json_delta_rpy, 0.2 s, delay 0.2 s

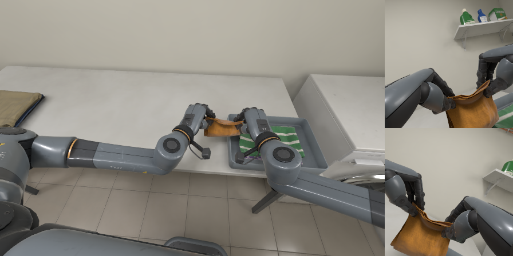R 523 -89 1027, 58 30 -76, 78 6 62, 1, tips 16 33 125, 24 50 125, 6 51 126, -13 47 121. L 522 7 1028, 58 -45 -68, -78 -5 -63, 1, tips 16 -35 125, 24 -52 125, 6 -53 126, -13 -48 121. Base. Head 9 52. Camera 125 11 1466, 61 9 -78, 15 -99 0

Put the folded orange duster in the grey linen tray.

{"right": {"position": {"x": 13.2, "y": -24.2, "z": -1.3}, "grip": 0.00}, "left": {"position": {"x": 12.4, "y": -23.7, "z": -1.1}, "grip": 0.00, "thumb": {"thumb_x": 0.8, "thumb_y": -1.0, "thumb_z": -0.9}}}
